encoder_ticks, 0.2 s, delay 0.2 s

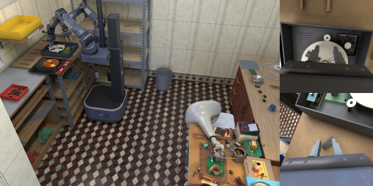R joints 34 64 36 76 -34 77 -103, 463 -223 42, -43 35 -83, 85 48 -23, 32. L joints -31 66 -14 72 -17 40 37, 588 -19 81, 22 0 -98, 1 -100 0, 41. Torso joints 559. Base. Camera -831 2178 1316, 14 -77 -62, -98 -19 1
2435,2777,2455,2917,1663,2924,877,32,1696,2794,1892,2872,1852,2508,2464,41,559,0,0,2048

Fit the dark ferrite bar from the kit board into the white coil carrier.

2367,2665,2359,3074,1611,2719,1218,32,1696,2794,1892,2872,1852,2508,2465,41,559,0,0,2048
